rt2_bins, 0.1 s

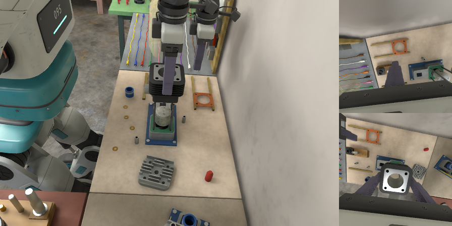R 433 -66 225, 0 0 -100, 5 -100 0, 93. L 540 129 140, 0 0 -100, 0 -100 0, 0. Base. Camera 417 -621 644, 4 71 -70, 100 2 8

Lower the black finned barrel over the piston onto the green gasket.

0 128 128 127 128 128 128 94 128 128 128 128 128 128 255 128 128 128
